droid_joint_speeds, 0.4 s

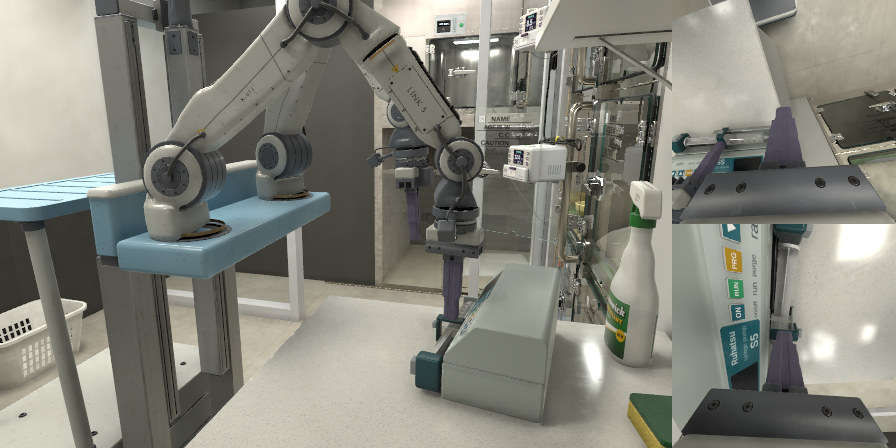R joints -11 39 105 0 36 -70, 701 -99 68, -1 0 -100, -99 15 1, 0. L joints -16 16 128 -2 32 8, 608 96 142, 7 0 -100, 16 99 1, 0. Torso joints 804. Camera 763 -817 375, -33 92 -22, 94 33 -2

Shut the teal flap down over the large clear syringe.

[-0.01, -0.23, 0.08, -0.01, 0.15, 0.04, 0.50, 0.00, -0.01, 0.01, 0.00, 0.00, 0.00, 0.56, 0.000]
